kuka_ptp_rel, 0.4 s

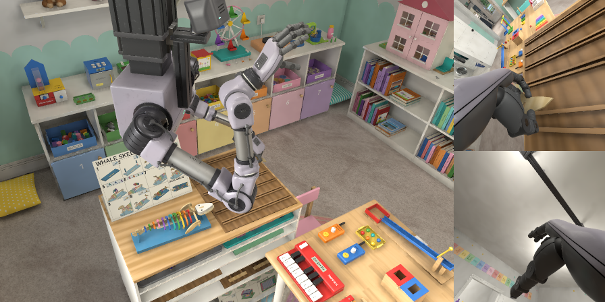R joints 57 6 132 -152 57 -170, 461 -76 964, 87 49 4, -3 -3 100, 96, tips 15 -12 123, 26 105 124, 5 106 125, -16 106 122, -40 102 103. L joints -15 34 81 52 -41 -45, 326 489 61, -7 17 -98, -88 45 14, 14, tips 15 -25 108, 22 -65 110, 5 -44 66, -12 -42 59, -27 -39 53. Torso joints 688. Base. Camera 431 -1056 1388, -13 76 -64, 98 18 2

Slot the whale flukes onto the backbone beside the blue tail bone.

L: PTP_REL {A1 2.35, A2 4.29, A3 -0.76, A4 11.46, A5 -9.71, A6 -17.76}
L: GRIP(0.0)
L: SET_thumb({thumb_x 0.7, thumb_y -2.4, thumb_z -0.2})
L: SET_index({index_x 0.0, index_y 2.9, index_z -0.9})
L: SET_middle({middle_x 0.0, middle_y 0.0, middle_z -1.3})
L: SET_little({little_x 0.0, little_y -1.0, little_z -1.1})
